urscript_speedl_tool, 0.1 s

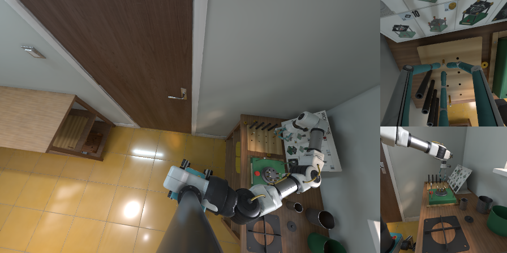R 700 1044 344, 0 100 0, -73 0 -68, 19, tips 0 -16 199, 14 8 200, -13 7 199. Base. Camera 1137, -1 93 37, 100 1 0

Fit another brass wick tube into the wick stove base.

speedl(in_tool([0.000, -0.001, 0.093, 0.00, 0.00, 0.00]), a=5)
rq_move(227)
set_thumb([0.000, 0.000, 0.000])
set_index([0.000, 0.000, 0.000])
set_middle([0.000, 0.000, 0.000])
set_base([0.000, 0.000, 0.00])
